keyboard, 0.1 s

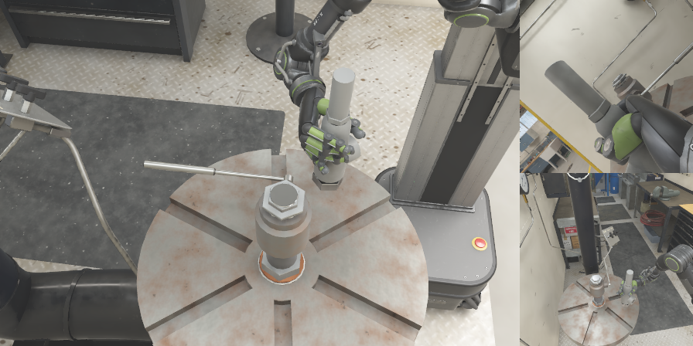R 132 677 523, 79 0 -61, -61 -1 -79, 23, tips 15 26 111, 25 73 114, 6 56 113, -11 64 110, -28 93 93. Camera 868, -2 83 56, 100 2 0

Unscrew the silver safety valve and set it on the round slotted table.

> f7 x15 little 0 1 0
